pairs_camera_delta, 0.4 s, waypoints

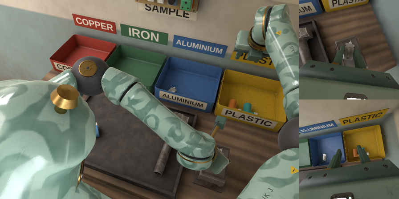R 316 -138 716, 16 19 97, 96 22 -20, 48. L 196 164 666, 46 26 85, 61 60 -51, 30. Base. Camera 711, 0 -65 -76

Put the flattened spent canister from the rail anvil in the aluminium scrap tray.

R: position x=+1 y=+0 z=+0 | L: position x=-4 y=-23 z=-5 rotation rx=-0.3 ry=-0.4 rz=+0.0 grip=-10 | base forward=+0 left=+0 turn_left=+0.0
